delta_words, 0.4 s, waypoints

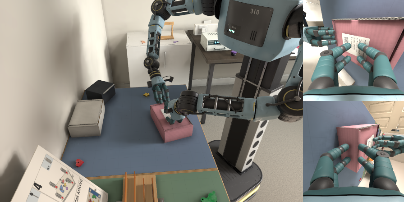R 45 630 856, 25 56 -79, 18 -83 -54, 20, tips 19 -18 132, 19 18 132, -19 18 132, -19 -15 131. L 71 601 728, -21 74 63, 23 67 -71, 14, tips 19 17 132, 19 -13 131, -19 -14 131, -19 16 132. Base. Camera 690, -1 59 81, 100 2 0

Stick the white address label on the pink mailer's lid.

R right 1 down 6 near 3 tipaway 1 close 18t500503499i500492499m500492499r500502500 L left 18 down 6 away 52 ccw 1 open 4t500504501i500500500m500501500r500509502 B500500500
